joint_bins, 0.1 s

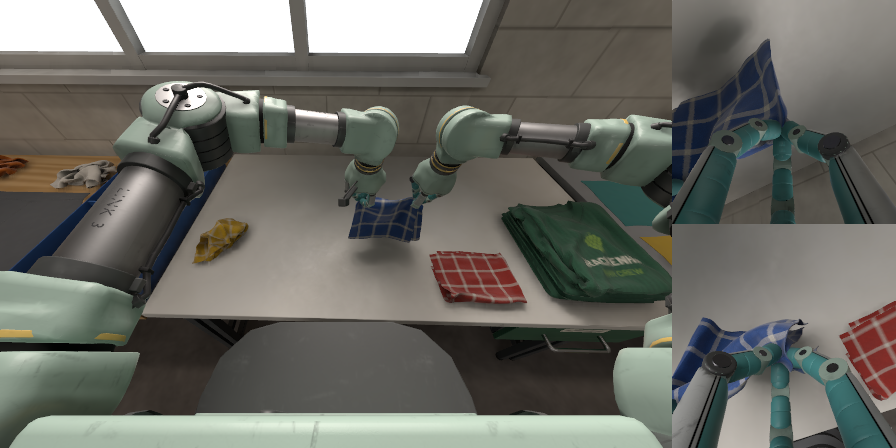R joints 102 44 -105 106 106 -87 -118, 558 -230 1011, 31 -1 -95, -84 -46 -27, 3, tips 0 -11 146, 3 4 147, -11 2 144. L joints 101 1 -103 84 109 -90 15, 565 -70 1014, 34 0 -94, 9 100 3, 1, tips 0 5 148, 9 -6 147, -7 -6 147. Torso joints 397. Base. Head 0 49. Camera 105 -2 1429, 66 0 -75, 0 -100 0

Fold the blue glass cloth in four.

123 128 128 127 123 131 127 38 128 128 128 128 128 128 128 128 128 124 127 127 126 124 130 127 56 128 128 128 128 128 128 128 128 128 128 128 128 128 128 128
